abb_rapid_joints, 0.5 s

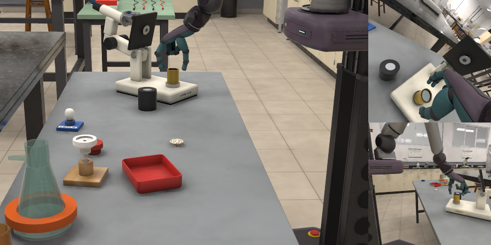R joints 45 47 11 120 9 -23 -17, 439 -243 107, -1 0 -100, 84 -54 -1, 60, tips 15 9 124, 24 84 125, 6 84 126, -9 41 66, -21 39 59. Torso joints 776. Camera 786 1499 529, -20 -92 -33, -98 21 1
MoveAbsJ [45.3,46.7,11.1,119.8,8.8,-22.8,-16.9], vmax, fine, tool0;
g_MoveTo 59.7;
Set_thumb [15.4,9.3,124.3];
Set_index [24.2,84.1,125.4];
Set_middle [6.3,84.0,125.6];
Set_ring [-9.5,40.5,66.2];
Set_little [-21.2,38.8,59.5];
Set_torso [776.0];

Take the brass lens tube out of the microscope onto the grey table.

MoveAbsJ [45.3,51.4,11.0,118.4,7.8,-26.1,-16.7], vmax, fine, tool0;
g_MoveTo 42.3;
Set_thumb [15.4,17.5,124.3];
Set_index [24.1,74.4,125.4];
Set_middle [6.3,73.3,125.6];
Set_ring [-9.5,40.7,66.2];
Set_little [-20.6,38.9,59.0];
